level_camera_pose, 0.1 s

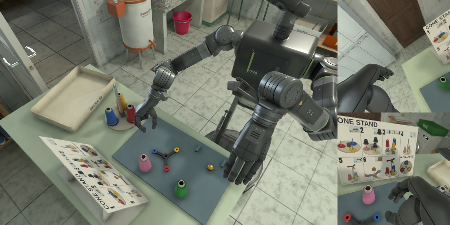R -95 764 532, 15 93 -34, -97 9 -21, 25, tips 15 27 125, 24 67 126, 6 67 125, -10 40 66, -21 39 59. L 182 561 282, 0 100 0, 56 0 83, 96, tips 15 12 123, 21 -106 124, 4 -106 125, -13 -107 122, -28 -104 102. Camera 941, -1 78 63, 100 1 0
R476691383515593466403509479025t500500500i500500500m500500500r500500500l500500500 L545640320500600500556500583096t500500500i500500500m500500500r500500500l500500500

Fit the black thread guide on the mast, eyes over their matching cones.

R484700374508597479401506485025m500501500 L545640321500600500556500583096
